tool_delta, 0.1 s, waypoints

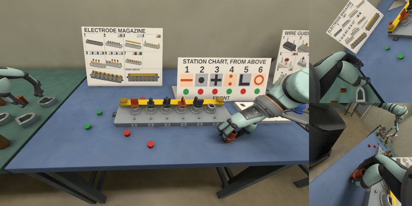R 251 309 202, 0 100 0, -100 0 -5, 23, tips 13 21 104, 18 56 105, 3 57 105. L -359 207 254, 0 100 0, -16 0 -99, 35, tips 13 -15 105, 17 -63 106, 4 -63 105. Base. Head -3 18. Camera 343, 1 65 76, 100 -2 0

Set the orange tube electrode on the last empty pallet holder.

R500500497500501500485t502517495i499489497m500494498 L500500500500500500501t500501499m500500500 B500500500 E500501
